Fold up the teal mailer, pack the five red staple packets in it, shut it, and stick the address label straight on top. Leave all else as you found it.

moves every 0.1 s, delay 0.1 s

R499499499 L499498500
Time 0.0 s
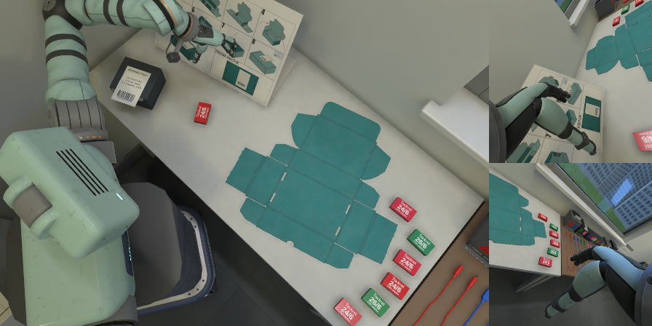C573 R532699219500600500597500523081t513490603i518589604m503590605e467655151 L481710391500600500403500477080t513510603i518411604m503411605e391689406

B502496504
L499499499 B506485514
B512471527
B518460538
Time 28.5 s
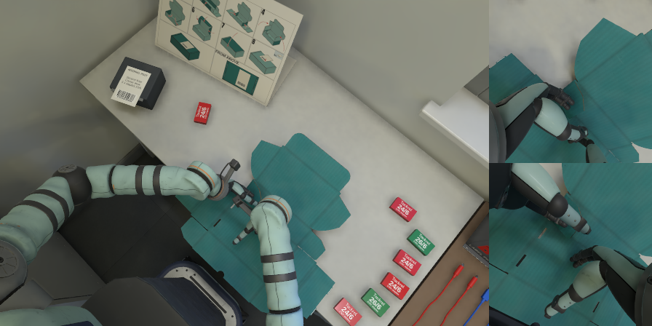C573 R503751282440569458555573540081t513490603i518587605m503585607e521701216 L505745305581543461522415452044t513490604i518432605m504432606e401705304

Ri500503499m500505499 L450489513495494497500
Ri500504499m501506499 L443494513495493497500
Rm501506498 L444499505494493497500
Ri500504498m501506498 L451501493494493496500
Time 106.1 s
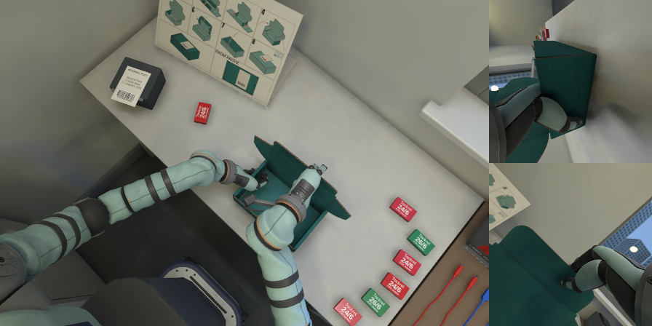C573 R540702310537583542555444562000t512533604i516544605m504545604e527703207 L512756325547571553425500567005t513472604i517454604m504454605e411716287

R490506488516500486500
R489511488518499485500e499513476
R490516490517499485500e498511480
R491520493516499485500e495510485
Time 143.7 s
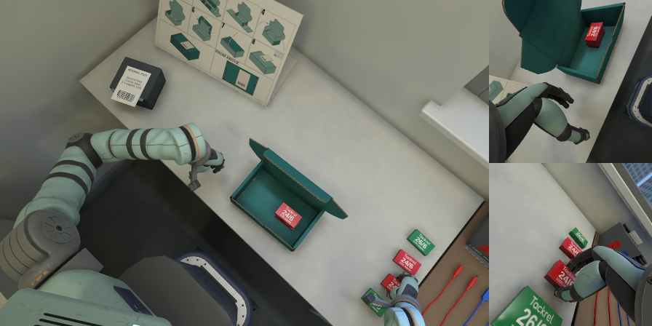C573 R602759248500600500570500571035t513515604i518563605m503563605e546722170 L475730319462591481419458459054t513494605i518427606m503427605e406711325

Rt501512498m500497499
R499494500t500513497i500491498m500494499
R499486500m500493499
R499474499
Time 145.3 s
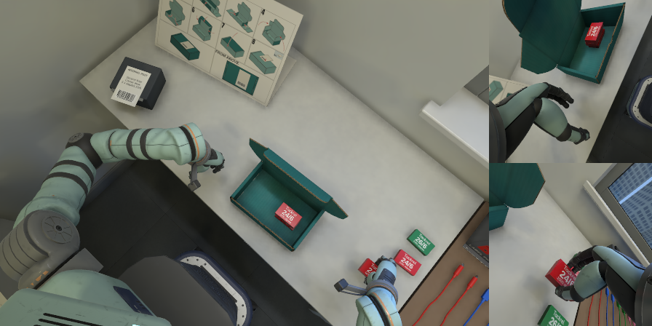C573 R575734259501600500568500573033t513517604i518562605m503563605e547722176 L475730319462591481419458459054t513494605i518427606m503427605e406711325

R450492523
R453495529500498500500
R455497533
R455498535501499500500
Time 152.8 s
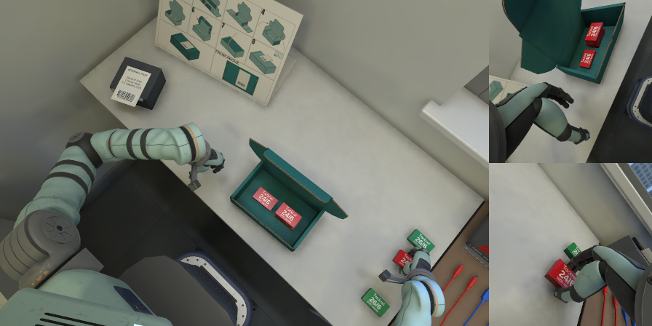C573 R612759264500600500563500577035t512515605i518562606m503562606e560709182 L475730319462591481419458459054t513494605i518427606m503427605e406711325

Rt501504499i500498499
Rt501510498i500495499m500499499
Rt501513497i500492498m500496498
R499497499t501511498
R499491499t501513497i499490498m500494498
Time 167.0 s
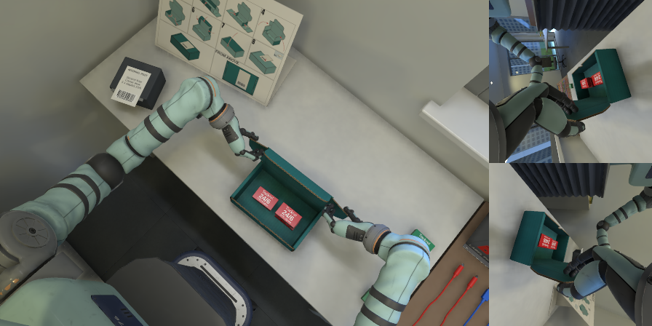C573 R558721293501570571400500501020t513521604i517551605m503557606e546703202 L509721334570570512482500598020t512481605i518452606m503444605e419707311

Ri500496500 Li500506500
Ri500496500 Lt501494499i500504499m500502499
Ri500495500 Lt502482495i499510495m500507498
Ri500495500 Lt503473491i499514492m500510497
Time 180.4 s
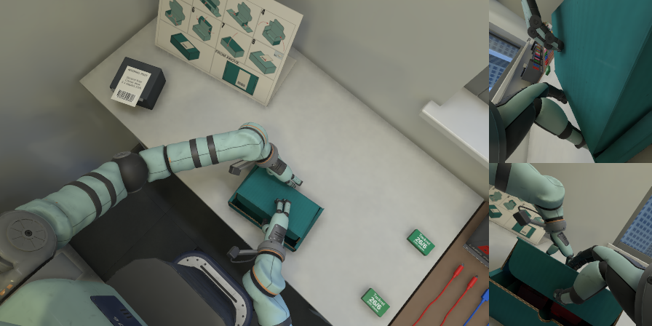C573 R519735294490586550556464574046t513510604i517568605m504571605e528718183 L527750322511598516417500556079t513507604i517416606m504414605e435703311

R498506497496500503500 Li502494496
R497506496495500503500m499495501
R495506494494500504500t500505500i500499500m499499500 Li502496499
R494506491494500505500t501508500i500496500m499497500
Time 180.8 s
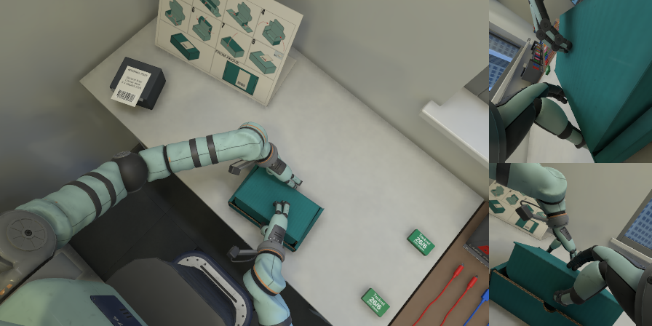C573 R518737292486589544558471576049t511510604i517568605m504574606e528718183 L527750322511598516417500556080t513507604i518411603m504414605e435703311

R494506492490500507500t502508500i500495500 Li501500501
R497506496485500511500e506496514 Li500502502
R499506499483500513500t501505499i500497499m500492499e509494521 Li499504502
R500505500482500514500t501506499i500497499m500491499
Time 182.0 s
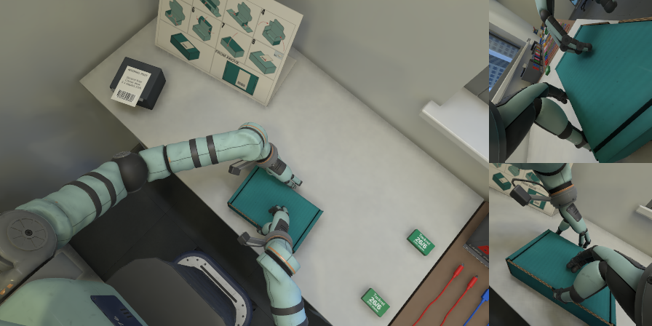C573 R516741289464592516560510579044t513511605i517568606m503568605e531716192 L527750322511598516417500556079t513507604i518414605m504414605e435703311

R501486499500498499500t500512500i500488500m500489500 L501486506500499499500t500488500i500510500m500512500
R511485499500490495500t500502500i500496500m500497500 L486478509501493495500t500488500m500512500e478506503
R521489499501481491500t500509498i500494499m500496499 L468472512502487489500t500489500i500506499m500512500
R525491499501476489500t500502500i500496500m500497500 L456475514502484487500t500488500i500507499m500512500
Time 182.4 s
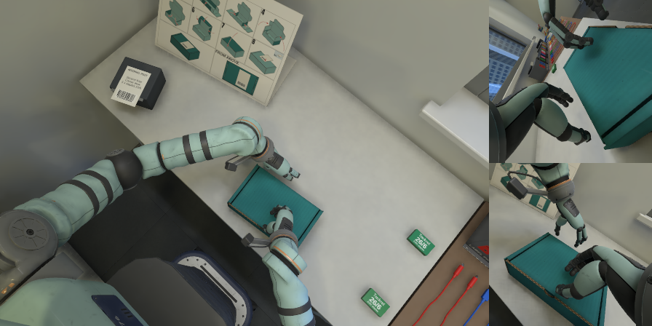C573 R521736289469594511548505588029t513519605i517560606m503561605e538712193 L522741326517597519412506548054t513494605i518425606m504428605e425705312

R526491498501475489500t500506499i500495499m500497499 L450481515502483486500t500488500i500510500m500512500
R526491498501475490500t501515496i500489497m500494498 L444487517502483486500t500489500i500510500m500510500e435515481
R526492498501476490500t500501500i500498500m500499500 L437490520502484487500t500497500i500511500m500505500e433511474
R526492498501476489500t500507498i500495499m500497500 L433492522502484487500t500497500i500505500m500503500e433506470
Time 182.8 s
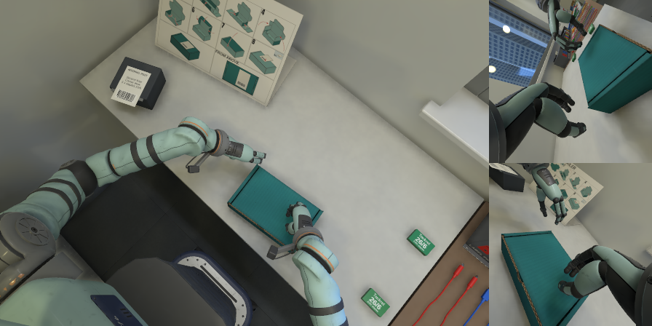C573 R533733288482598503513499599011t513530603i517551604m503555604e551701192 L498735334531591527406524525030t513482605i517436606m504441605e396711305

R526491498501475489500t499493502i500505501m500500501 L434494521502483486500t500497500i500506500e438502465
R526491498501475489500 L442496518503483486500t500494499i500504499m500502500e450501462
R524492497501477490500 L452496515503483487500t500498500i500503500m500501500e464502460
R515495498501486494500 L467498510502483487500e482508458
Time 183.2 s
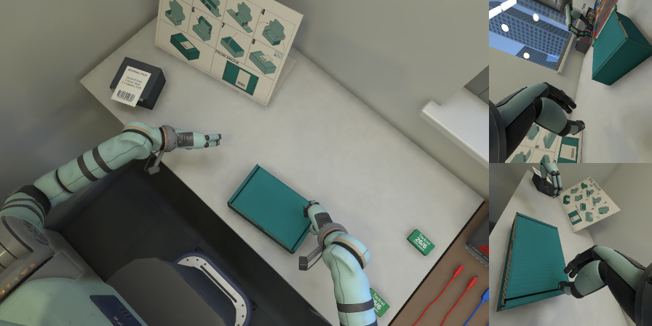C573 R544730288498600501476498597019t512524604i517555605m503555605e558692192 L473732343540583539410543503023t513478604i517442605m504442605e374712289

L478500506503483487500
L475502507503483487500
L465503510503483486500
L454505514502483486500
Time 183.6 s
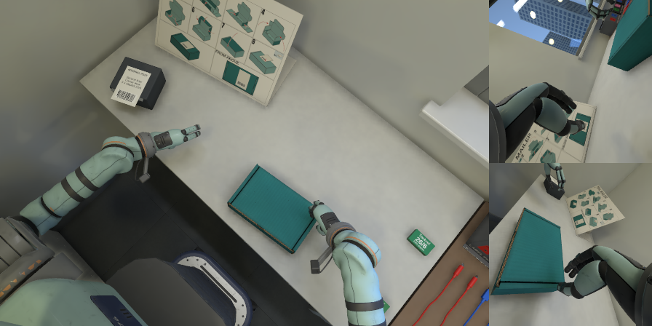C573 R546730288499600502472498596020t512523604i517556605m503555605e559692193 L461733347545572553422560483024t513479605i517442606m504442605e369714273

L446505517502483487500
L442506519503483487500
L442507519503483486500
L447507518502483486500
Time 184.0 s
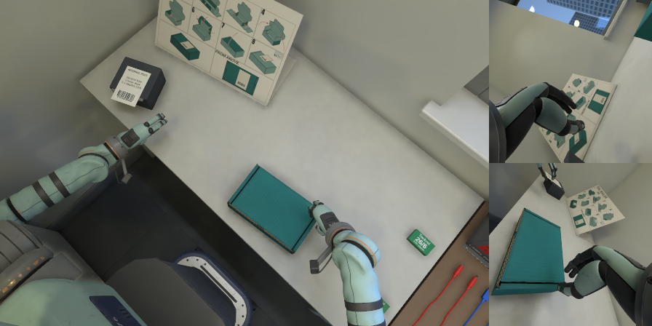C573 R546730288499600502472498596020t512523604i517556605m503555605e558692193 L437736356543561566442575468024t513479605i517442606m504442605e352700275

L453507515502483487500
L460508512503483487500
L465509511503483487500
L469509510502483487500
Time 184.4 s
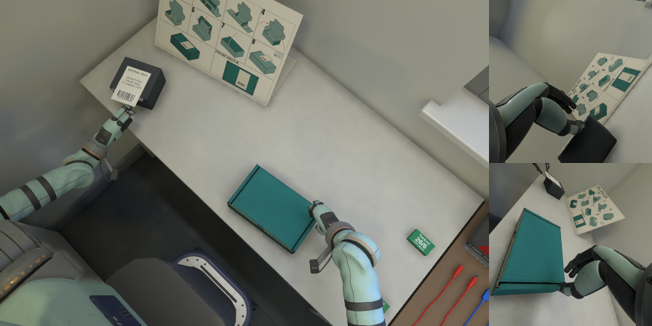C573 R546730288499600502472498596020t512523604i517556605m503555605e558692193 L418739362537551578468585459024t513479605i517442606m504442605e352701271

L474509508502484487500
L485505504502490492500
L496501501
hold
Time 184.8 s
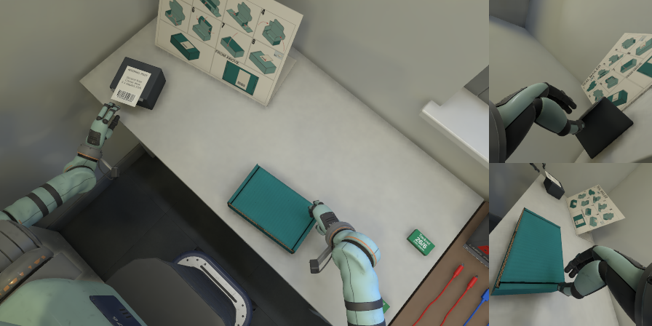C573 R546730288499600502472498596020t512523604i517556605m503555605e558692193 L410742365530545584484589458024t513479605i517442606m504443605e356705268

hold
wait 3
L501498499
hold
hold
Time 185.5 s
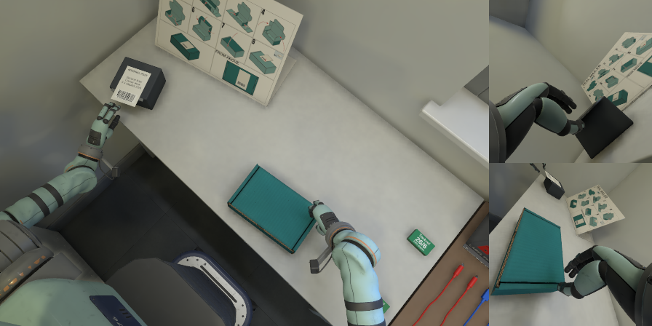C573 R546730288499600502472498596020t512523604i517556605m503555605e558692193 L411742365530545584484589458024t513479605i517442606m504442605e356706268

hold
L505499512
L509499523
L508499523
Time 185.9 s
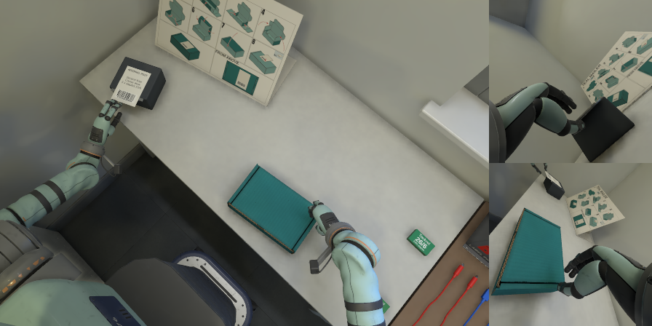C573 R546730288499600502472498596020t512523604i517556605m503555605e558692193 L413742370531545584484589458024t513479605i517442606m504443605e359707272

L506498516
L503498507
hold
hold
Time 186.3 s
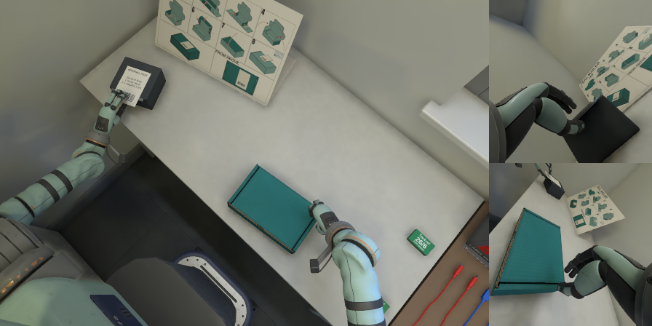C573 R546730288499600502472498596020t512523604i517556605m503555605e558692193 L415742375530545584484589458024t513479605i517442606m504443605e361708276

Lt500497500i500504500m500503500
Lt500495500i500506500m500505500
Lt500495500i500507500
Lt500494500i500507500m500505500
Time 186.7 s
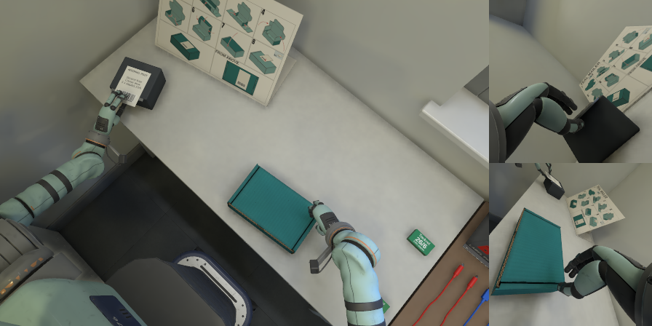C573 R546730288499600502472498596020t512523604i517556605m503555605e558692193 L415742375530545584484589458015t513475605i517447606m504447605e361708276

Lt500495500i500507500m500505500
Lt500495500i500507500m500505500
Lt500494500i500507499m500505500
Lt500494500m500505500
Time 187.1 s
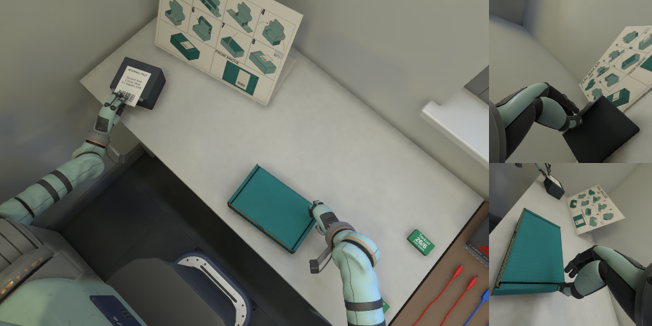C573 R546730288499600502472498596020t512523604i517556605m503555605e558692193 L415742375530545584484589458002t513469605i517455606m504452605e361708276

L500498499m500505500
L500493500t500497499m500500499
L500486500t500494498i500505498m500500499
L500475499e491494495
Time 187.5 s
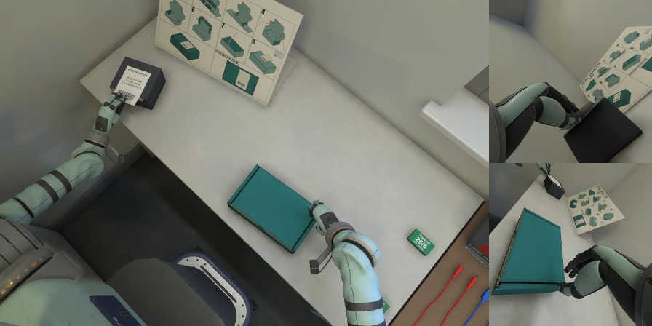C573 R546730288499600502472498596020t512523604i517556605m503555605e558692193 L415739375530545584484589458000t513467605i518456606m504455605e360707275

L499464498t500494498i500506498m500501500e489493492
L499457498m500502500e491495489
L500457499m500503499e495497490
L500472499i499504499e498499494
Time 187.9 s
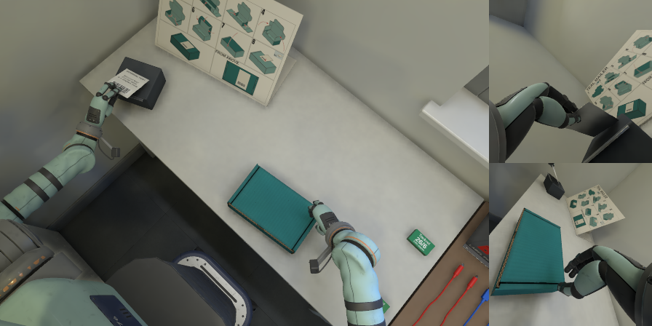C573 R546730288499600502472498596020t512523604i517556605m503555605e559692193 L414723375530546584484589457000t513467605i518458605m504455605e356705271

Le499500498
hold
hold
hold
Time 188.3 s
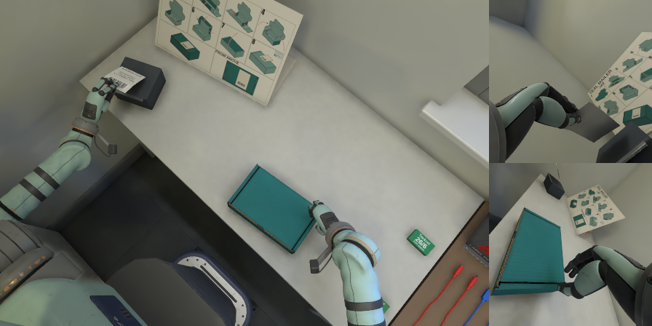C573 R546730288499600502472498596020t512523604i517556605m503555605e559692193 L414721375530545584484589458000t513467605i518458606m504455605e356705270

hold
hold
hold
hold
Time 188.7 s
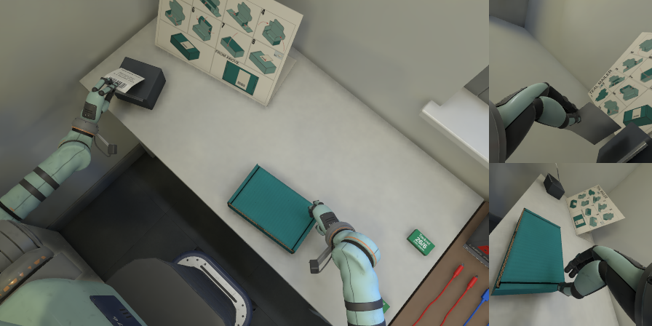C573 R546730288499600502472498596020t512523605i517556605m503555605e559692193 L414721375530545584484589458000t513467605i518458606m504455605e356705270

L513499488500501499500
L526499476500502498500
L532499471501502498500
L534499471501502499500t502494498
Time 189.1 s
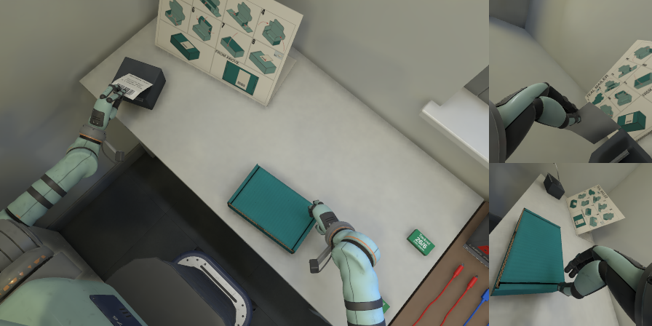C573 R546730288499600502472498596020t512523604i517556605m503555605e559692193 L424721367533544583485590458000t513467605i518458605m504455605e361710264

L534499472501502499500e516512485
L534500472501503498500e515510486
L534500471501503498500e517510485
L535499470501503498500e519509485
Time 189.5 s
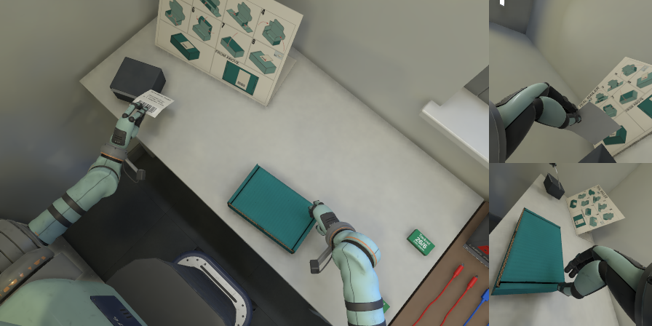C573 R546730288499600502472498596020t512523604i517556605m503555605e559692193 L439722355536543583486590460000t513467605i518458606m504456605e369715257

L535499470e519509486
L535500471501502499500e519508487
L535500471501503498500e518507489
L535499470501503498500e513505496
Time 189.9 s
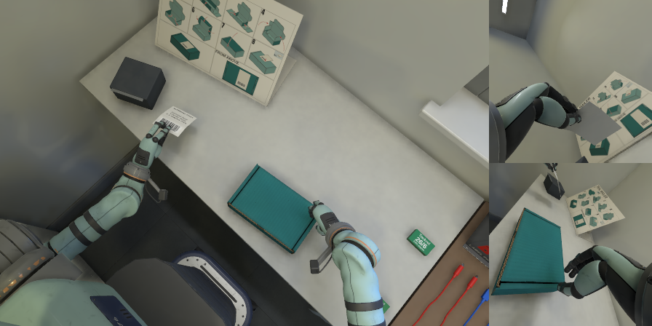C573 R546730288499600502472498596020t512523604i517556605m503555605e559692193 L455722342540541582487591461000t513467605i518458605m504456605e377719250

L535500470501503498500e509504503
L534500471501503498500e507504511
L534500472501503499500e509505512
L533500472500503499500e512506511
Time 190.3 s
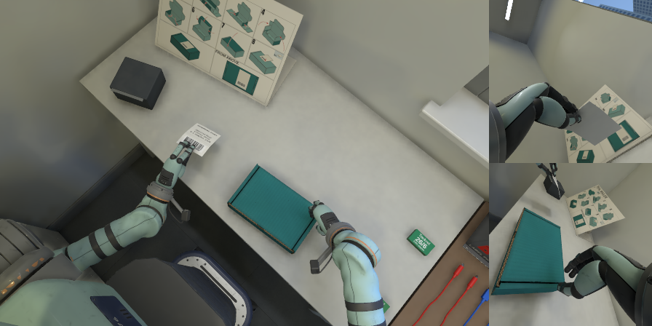C573 R546730288499600502472498596020t512523604i517556605m503555605e559692193 L471722329543538581488592463000t513467605i518458606m504456605e382721253

L533500472500503499500e515505511
L533500472501503498500e516505515
L532500473501503498500e517505517
L530500474501503499500e519506516
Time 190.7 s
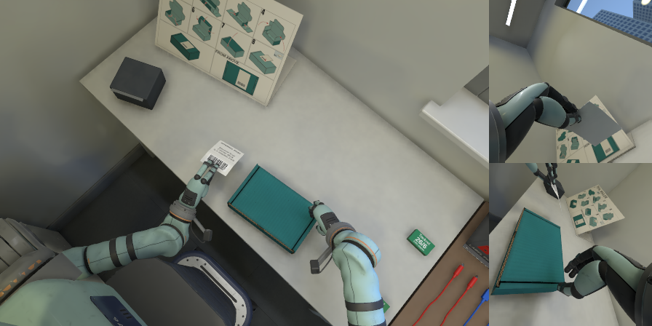C573 R546730288499600502472498596020t512523604i517556605m503555605e558692193 L486723317547536580488593465000t513467605i518458606m504456605e389723259

L529500475500503499500e521505516
L528500475500503498500e523504509
L527499476e524503499
L526499478501502499500e524502494
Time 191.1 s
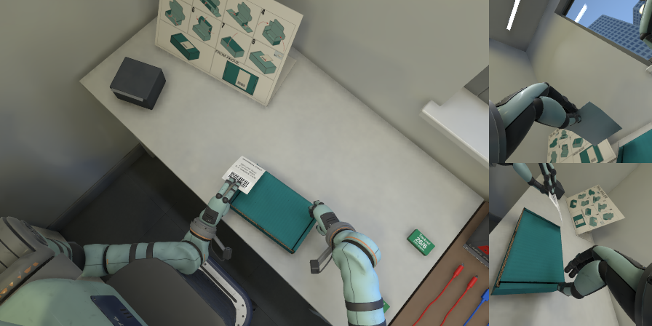C573 R546730288499600502472498596020t512523604i517556605m503555605e559692193 L499723306550535579489593466000t513467605i518458605m504456605e399725262

L525499479501503498500
L524499480501503498500
L522500481500503499500
L520500482500503499500
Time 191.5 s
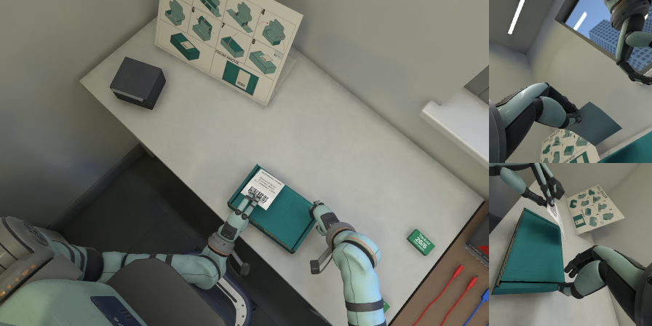C573 R546730288499600502472498596020t512523605i517556605m503555605e558692193 L510724297554533578490594467000t513467605i518458606m504456605e409725259

L518499484501503499500
L515500486501502499500e516499506
L508506492500501499500e511500513
L502512498e505500510
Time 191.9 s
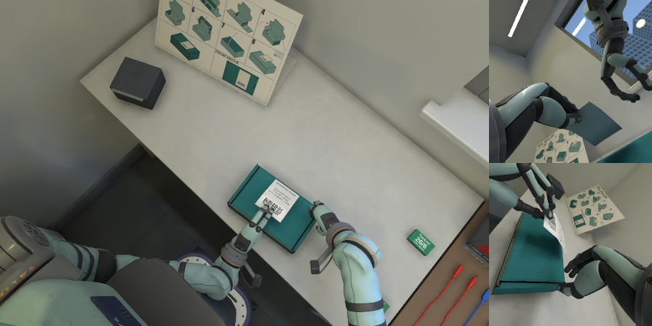C573 R546730287499600502472498596020t512523604i517556605m503555605e558692193 L517725292557531577491595469000t513467605i518458606m504456605e416725260

L499514500498501501500
R497499501 L498513500496501502500
R489502509 L496514497495500504500
R481505518 L494516494494500505500
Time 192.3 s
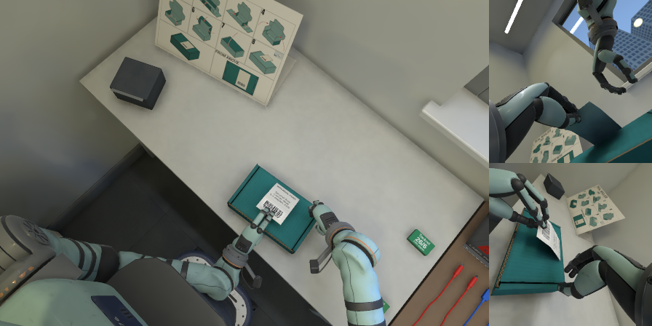C573 R544730289499600502472498596020t512523605i517556605m503555605e558692195 L517732291556536575488593464000t513467605i518458606m504456605e416725260

R478507523 L494516494492500505500
R478508524 L496514496492500505500
R477507524 L497511498494500505500e498500499
R479506521 L498507498496500504500e500500504
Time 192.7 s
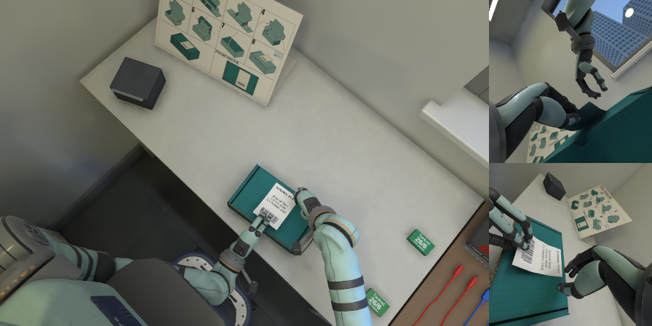C573 R535734300499600501472498596020t512523605i517556605m503555605e553695205 L515739289553548570481587455000t513467605i518458606m504456605e414725257

R487503512
R495500504 L499500499
L499499499
hold
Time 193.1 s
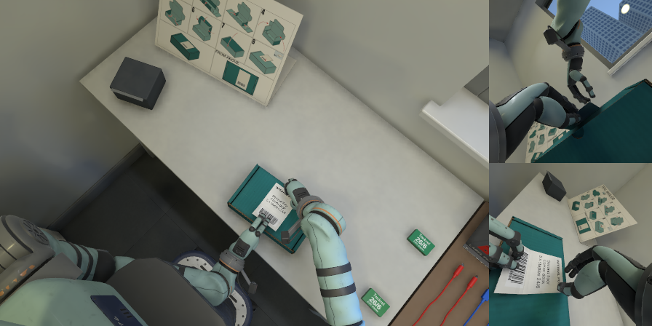C573 R532736303499600502472498596020t512523605i517556605m503555605e550696209 L515740289552550569479586454000t513467605i518458606m504456605e414725258

hold
hold
L499499500
L498499501
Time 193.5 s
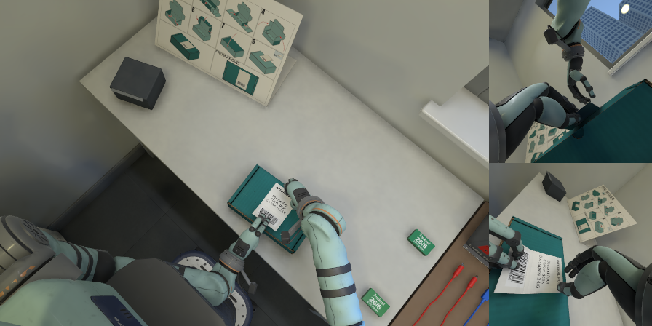C573 R532736303499600502472498596020t512523605i517556605m503555605e550696208 L515740289552550569479586454000t513467605i518458606m504456605e414725258

hold
hold
hold
R490507504
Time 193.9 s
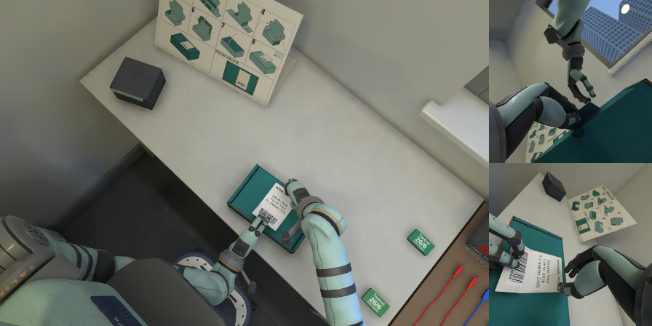C573 R532736303499600502472498596020t512523605i517556605m503555605e550696208 L515740289552550569479586454000t513467605i518458606m504456605e414725258

R482515507
R486516506
R493514503
R497508500
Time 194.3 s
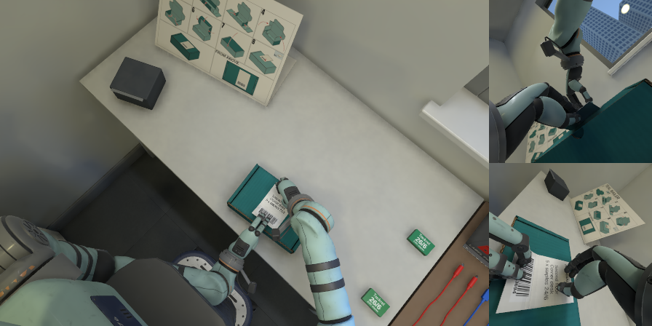C573 R526742306499600502472498596021t512522605i517556605m503555605e546699211 L514740289552550569479586453000t513467605i518458605m504456605e414725258

L500498499
Le504500520
Rt502500500 Le509499539
Rt502500500 Le513496544
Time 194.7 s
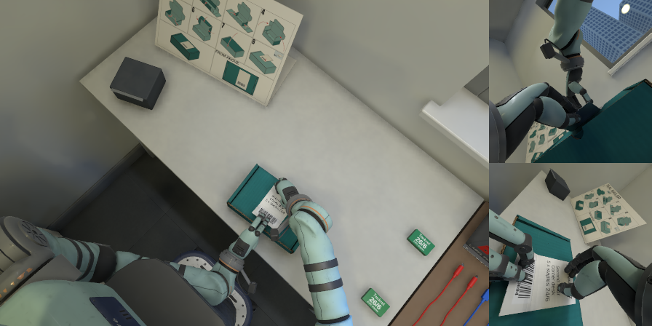C573 R526742305499600502472498596020t511523604i517556605m503555605e546699211 L515740289552550570479586454000t513467605i518458605m504456605e416725267

Le517493543
Le520489541
Rt502503500 Lt501497499i500502499e519489532
Rt502507499i500497500m500498500 L499496499t500499500i500501500m500501500
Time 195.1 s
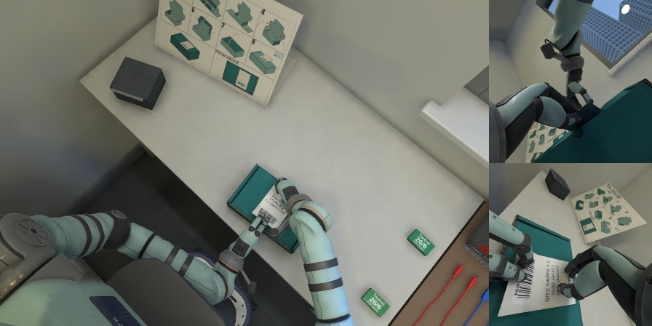C573 R526742305499600501472498596021t512522604i517556605m503555605e546699211 L515740289552550570479586454000t513467605i518458605m504456605e424721284

Rt502511498i500495499m500497499 L499495499t500501500i500499500m500499500
Rt502510498 L499494498t500501500i500497501m500498500
Rt501508498 L497493496t500501499i500496501m500496500
Rt500498501i500504501m500503501 L494492492t501501499i500494501m500496500e496501498
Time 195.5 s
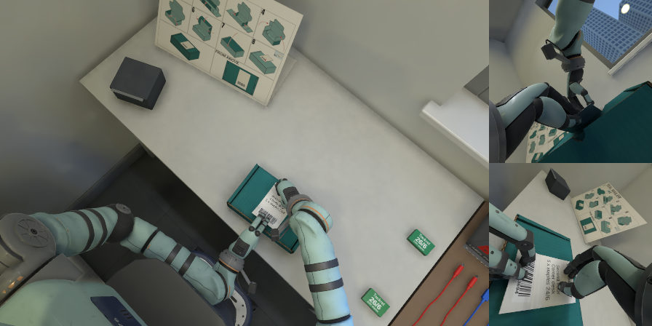C573 R527742305499600501472499596012t513527603i517551604m503552604e546699211 L514739289552550569479586454002t512471605i518458606m504454605e423721284

Rt499495501 L490492488t501504499i500493500m500494501e493502495
L486493483i500490500e489504491
Rt498496501i501504501m500503501 L486493482t499503499
Rt497497501 L491495488i500495500m500499500
